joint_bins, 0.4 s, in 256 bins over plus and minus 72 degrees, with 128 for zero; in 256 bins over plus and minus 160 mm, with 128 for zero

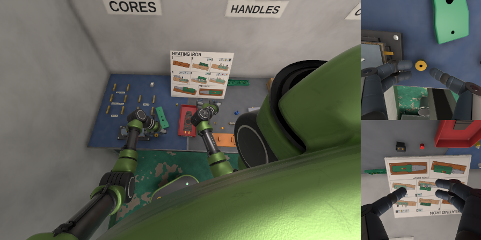R joints 13 -16 103 -63 -62 -36, 477 -430 150, 72 -39 -57, 46 89 -3, 53, tips 0 -36 133, 12 35 134, -12 35 134. L joints -28 19 61 39 -84 81, 474 -65 32, 1 2 -100, -52 -85 -2, 31, tips 0 25 129, 12 -24 131, -12 -24 131. Torso joints 750. Base. Head -28 63. Camera 88 -31 945, 39 -21 -89, -48 -88 0

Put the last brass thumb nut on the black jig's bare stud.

128 128 128 128 128 128 108 128 128 128 128 128 128 128 128 128 128 129 124 128 131 126 64 128 128 128 128 128 128 128 128 128 128 128 128 128 128 128
